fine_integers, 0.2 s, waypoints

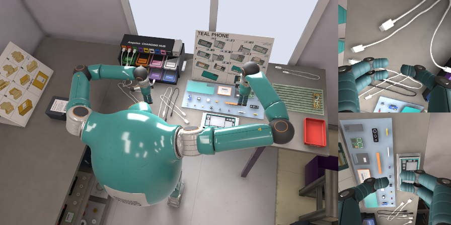R 360 -428 193, -1 1 -100, -100 -1 1, 18, tips 0 -18 129, 12 17 130, -12 17 131. L 358 72 69, 1 -3 -100, 96 29 0, 20, tips 0 19 130, 12 -18 130, -12 -18 130. Base. Camera -354 -322 1348, 44 18 -88, 21 -97 -9
35971,-42758,19337,22278,-22131,-136,1817,0,-1832,12945,1151,1697,13020,-1152,1693,13056,35824,7210,6927,18554,25076,-244,2002,0,1889,12977,1152,-1816,13039,-1151,-1830,13021,0,0,0

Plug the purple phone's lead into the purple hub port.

35973,-42766,19341,22279,-22133,-130,1841,0,-1874,12939,1151,1687,13028,-1151,1684,13064,33455,6805,6728,22468,21700,-432,2007,0,1881,12978,1151,-1868,13034,-1152,-1841,13013,-1,0,0
